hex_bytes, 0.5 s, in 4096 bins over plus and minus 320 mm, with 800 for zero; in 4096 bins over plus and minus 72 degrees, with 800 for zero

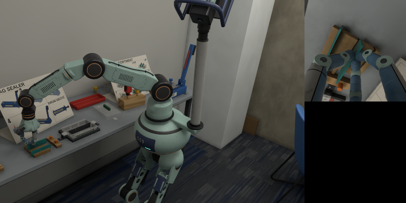R -545 868 1234, 0 100 0, -75 0 66, 0, tips 0 -10 146, 6 4 146, -5 4 146. Base. Camera 920, 4 43 90, 100 -8 0

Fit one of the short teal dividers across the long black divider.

6457DA7897EA7F756BF66800800800800800800800800800800800800
